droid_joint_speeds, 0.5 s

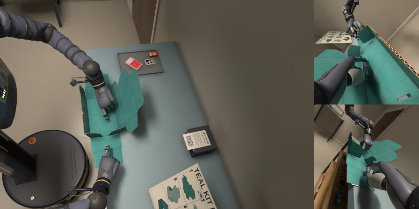R joints -8 46 -8 101 105 -54 -82, 424 -237 874, 24 38 -89, 30 85 44, 0, tips 33 78 95, 29 110 121, 5 40 64, -10 38 59, -22 38 55. L joints 33 34 -59 107 53 -53 -38, 460 28 873, 30 -3 -95, -5 100 -5, 0, tips 33 -78 95, 29 -110 122, 6 -40 64, -10 -38 59, -22 -38 55. Torso joints 778. Camera 429 -511 1873, 24 45 -86, 96 -25 14

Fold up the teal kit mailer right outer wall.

[-1.07, -0.62, 0.58, 0.47, 0.15, 0.43, -0.90, 1.00, 0.000, 0.000, 0.000, 0.000, 0.000, 0.000, 0.000, 0.000, 0.000, 0.000, 0.000, 0.000, 0.000, 0.000, 0.000, 0.00, 0.00, 0.00, -0.01, 0.01, 0.00, -0.01, 1.00, 0.000, 0.000, 0.000, 0.000, 0.000, 0.000, 0.000, 0.000, 0.000, 0.000, 0.000, 0.000, 0.000, 0.000, 0.000, 0.000]
